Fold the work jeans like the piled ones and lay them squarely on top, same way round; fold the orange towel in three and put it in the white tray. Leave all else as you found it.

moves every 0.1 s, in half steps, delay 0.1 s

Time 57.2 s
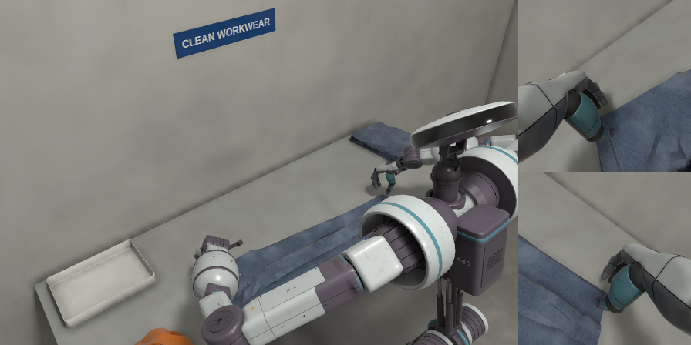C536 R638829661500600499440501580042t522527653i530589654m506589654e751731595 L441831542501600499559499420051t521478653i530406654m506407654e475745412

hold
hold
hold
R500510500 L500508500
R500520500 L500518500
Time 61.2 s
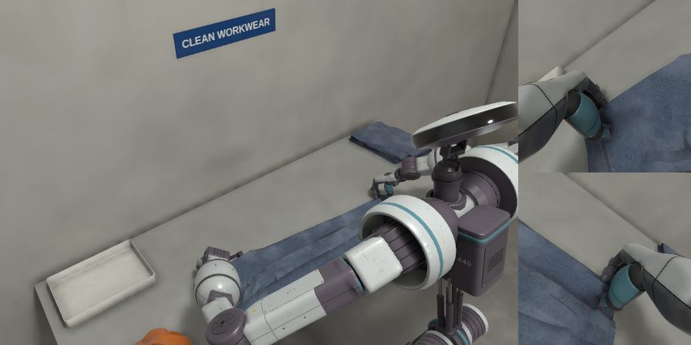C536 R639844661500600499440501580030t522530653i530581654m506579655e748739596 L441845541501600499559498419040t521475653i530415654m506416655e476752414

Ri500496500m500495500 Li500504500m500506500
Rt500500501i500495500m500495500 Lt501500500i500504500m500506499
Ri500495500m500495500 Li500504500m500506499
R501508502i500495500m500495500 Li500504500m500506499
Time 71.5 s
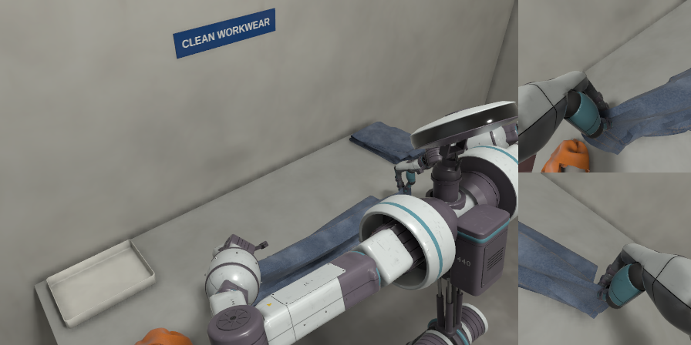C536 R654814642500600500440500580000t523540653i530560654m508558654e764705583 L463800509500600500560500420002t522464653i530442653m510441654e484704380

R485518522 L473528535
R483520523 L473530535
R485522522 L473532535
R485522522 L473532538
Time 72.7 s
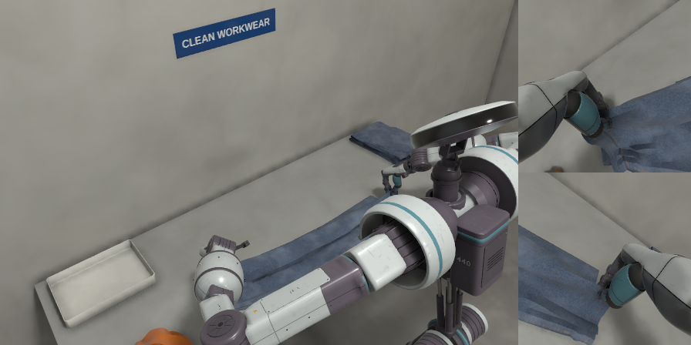C536 R645829655501600500440501580000t523540653i530560654m508558654e756725591 L447821531500600500559500420002t522464653i530442653m510441654e476734400

R490528515 L480542527
R492530511 L483546523
R492530511 L485546522
R493528508e489516508 L487542518
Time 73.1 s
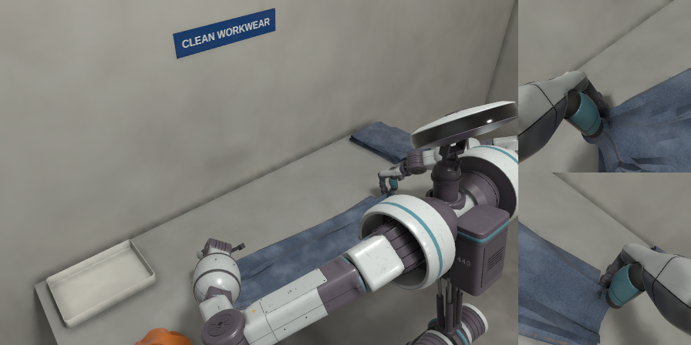C536 R642836658501600500440501580000t523540653i530560654m508558654e752732593 L443832537500600500559500419002t522464653i530442653m510441654e476744408

R495524507 L490538515
R496520505 L492532511500500500500
R497514504 L493522508
R501510502 L496516505
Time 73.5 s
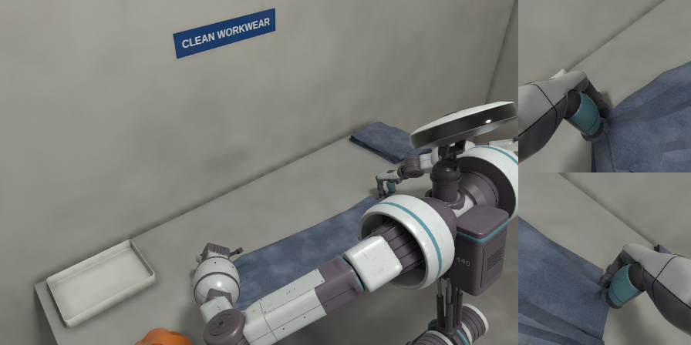C536 R641840660501600500440501580000t523540653i530560654m508558654e750735595 L440839540500600500559500419002t522464653i530442653m511441654e476749412

R500506500 L498512501
hold
hold
R500500500
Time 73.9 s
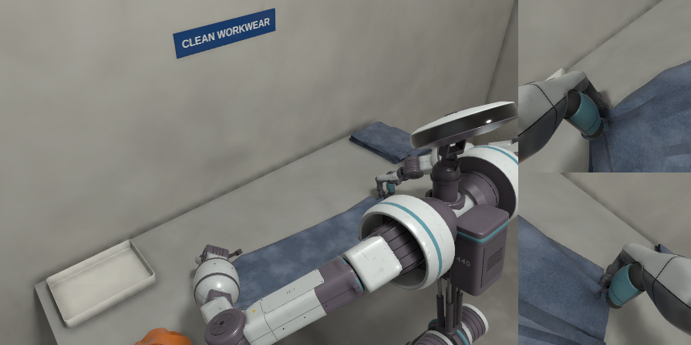C536 R641842660501600500440500580000t523540653i530560654m508558654e750736595 L440841541500600500559500419002t522464653i530442653m511441654e476750412

L500502500
hold
R498496501 L499500498
R498492501 L496498497
R497482499 L490498494
R496474497 L486496492
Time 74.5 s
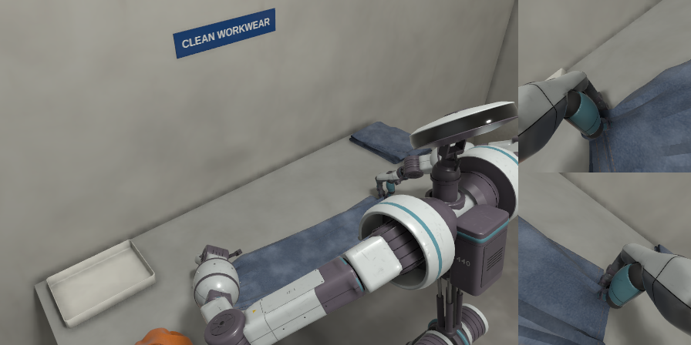C536 R641840660501600500440500580000t523540653i530560654m508558654e750735595 L439841540500600500559500419002t522464653i530442653m511441654e476750412

R493468495 L483494489
R492468493 L479496486e497484495
R487470493 L474498487
R486476492 L474498487
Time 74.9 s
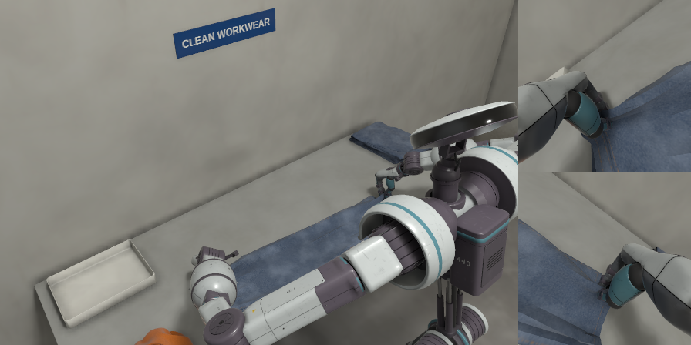C536 R639833659500600500441500580000t523540653i530560654m508558654e751732595 L435840538500600500559500419002t522464653i530442653m511441654e476747411

R485484490 L476500486
R483488489 L476500486
R478490489 L474498487
R476492486 L474500485
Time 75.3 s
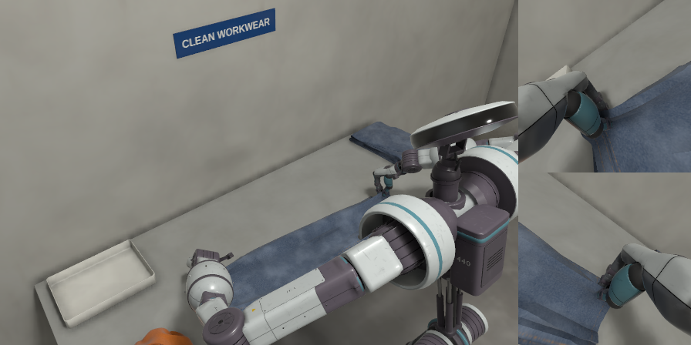C536 R636831657500600500441500580000t523540653i530560654m508558654e751733595 L432840535500600500559500419002t522464653i530442653m511441654e475746411

R473492483 L474500485
R472494481 L475500484
R472496481 L476500486
R475496484 L480500488
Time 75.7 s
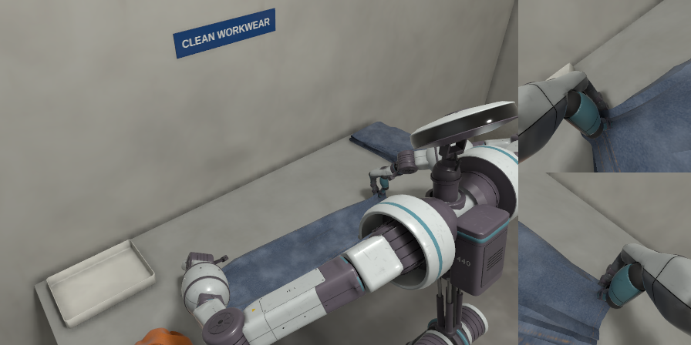C536 R629829653500600500441500580000t523540653i530560654m508558654e748736596 L427841532500600500559500420002t522464653i530442653m511441654e475745410

R483498489 L487500493
R489500492 L493500495
hold
L497500499
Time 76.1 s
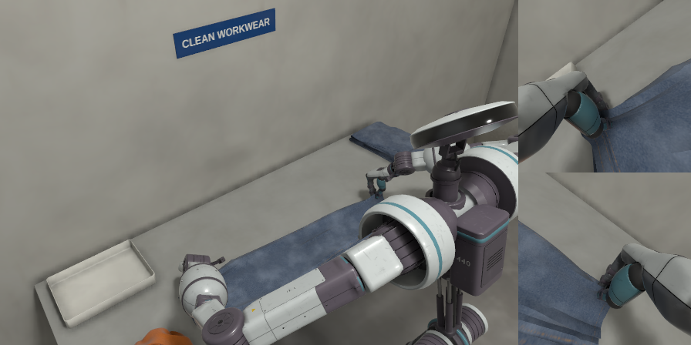C536 R626829651501600500441500580000t523540653i530560654m508558654e747738597 L425841531500600500559500420002t522464653i530442653m511441654e475745409

R500500500
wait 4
R497508499
R495518498 L498502501
R490530499 L498504501
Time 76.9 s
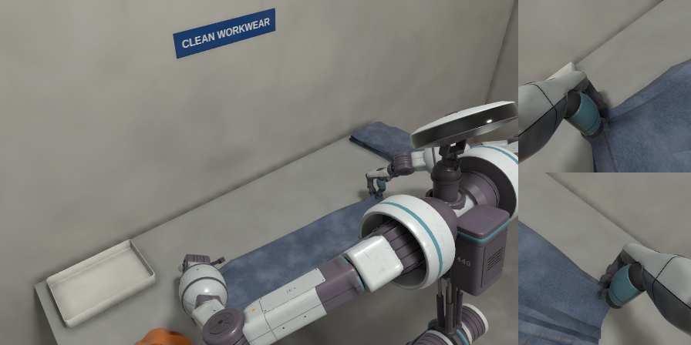C536 R626830651501600500441500580000t523540653i530560654m508558654e746739597 L425841531500600500559500420002t522464653i530442653m511441654e475745409

R488536500 L498504501
R487540500 L497504499
R488538500 L498506501
R490532499e489516504
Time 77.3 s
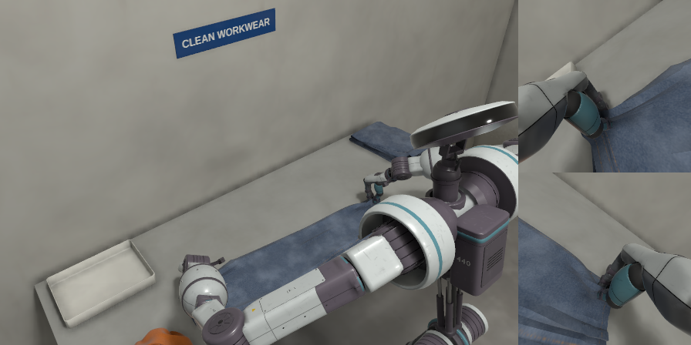C536 R624838651501600500441501580000t523540653i530560654m508558654e743745597 L424842531500600500559500420002t522464653i530442653m511441654e475745410

R493524499 L500502500
R496512500
hold
hold
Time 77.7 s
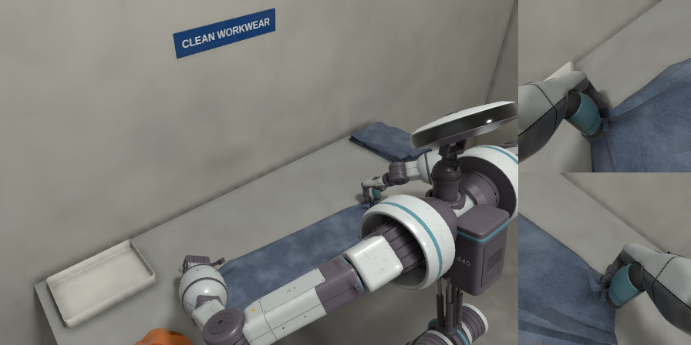C536 R622842651501600500440500580000t523540653i530560654m508558654e742747598 L425842531500600500559500420002t522464653i530442653m511441654e475746410

Rt503536486i498477488m499490494 Lt503463487i498521489m497511494
Rt502523492i499490495m498501497 Lt502474492i499509496m496502497
R500498500t499497499i500517501m498523502 Lt500496499i500484502m497484501
Rt499478501i500531501m499534501 L500498500t499513501i500471502m497473501
R500496500t499473502i499535500m499529501 L500496500t499517501i499468500m497471501
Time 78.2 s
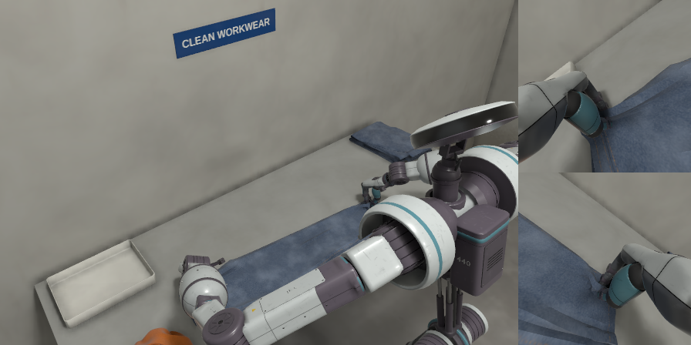C536 R622842651501600500440500580008t522541652i530568654m507572654e742747598 L425842531500600500559500420009t522461652i530434655m508430655e475746410

Rt500480500i499525499m499518499 Lt499517501i499476499m497476498
R500496500t500493499i500510499m499509499 L500498500t500506500i500490499m499491499
Rt500499500i500502500m500504500 L500498500t500501500i500499500m500499500
L500500500
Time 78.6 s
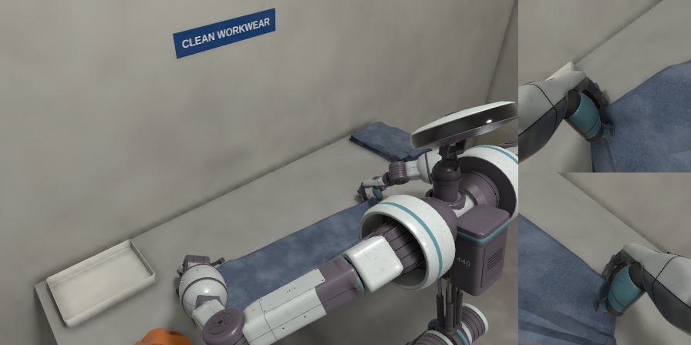C536 R622841651501600500440500580060t522517653i530598654m506597654e742746598 L424842531499600500559500420053t521479653i530405654m505404654e475745410

R500498500 L500502500t500499500m500502500
R500488500 L500500500
R500474500 L500494500
R500462500 L500488500
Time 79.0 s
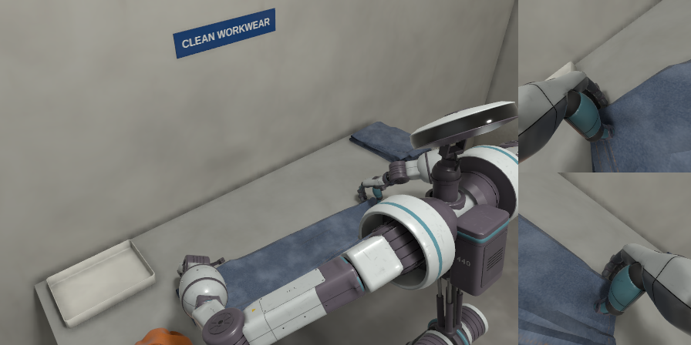C536 R622840651501600500440500580060t521517654i530598655m506598654e742746598 L424842531500600500559500419051t521478653i530407655m506407655e475745410

R500460500 L500484500
R499462498 L500482500
R502468499500498500500 L500478500
R502474499500494500500 L500476500
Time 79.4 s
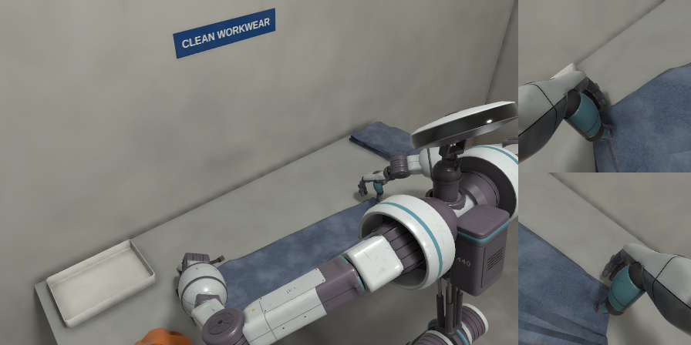C536 R622832651500600500440500580060t521517654i530598655m506598654e744741598 L424838531499600500559500420050t521478653i530407655m506407654e475744409

R504478498500488500500 L500472500
R505480497500480500500 L500474500
R508482498500474500500 L500474500
R510484497498468501500 L500476500
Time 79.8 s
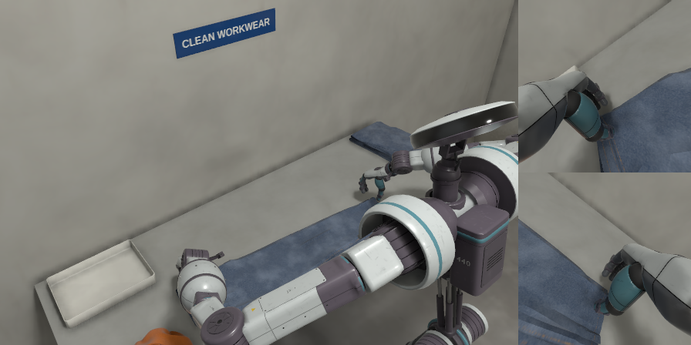C536 R623827650501600501434500575060t521517654i530598655m506598654e746738598 L424833531499600500559500420050t521478653i530407655m506407654e475742408

R511488496498464501500 L500478500
R511488496498462501500 L500482500
R511492496498462501500 L500482500500502500500
R510494497498464501500 L501482497
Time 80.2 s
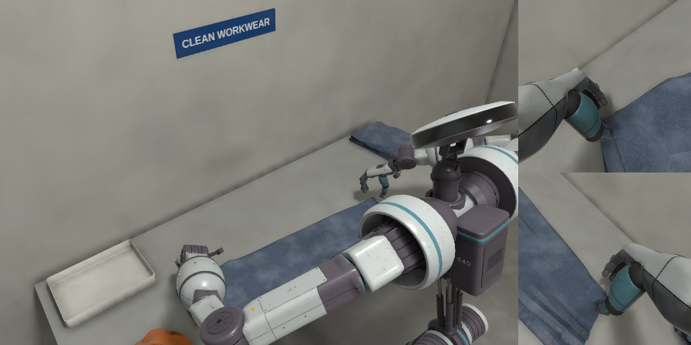C536 R625824649501600500415500553060t521517654i530598655m506598654e749732597 L424828531499600500559500419050t521478653i530407655m506407654e475739406

R509498495500466500500 L501482497500504500500
R506500494500468500500 L501484497500506500500
R506498494498470501500 L502484499500506500500
R504498495498470501500 L502484499500506500500
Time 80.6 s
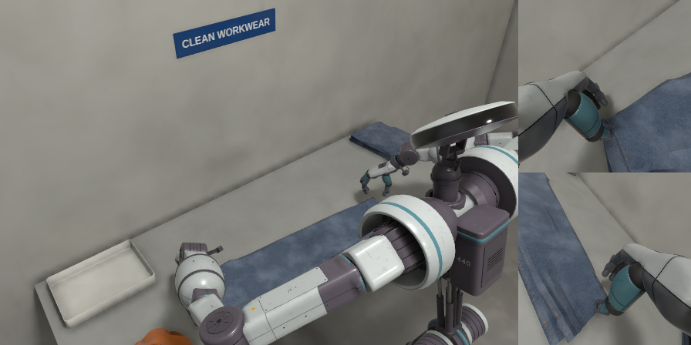C536 R627824648500600501405500531060t521517654i530598655m506598654e749730597 L425825531499600500557500418050t521478653i530407655m506407654e475737405

R507500496498470501500 L501484497500506500500
R506502494498470501500 L500484496500508500500
R507502496500472500500 L502486495500510500500
R504502495500470500500 L502486495500510500500
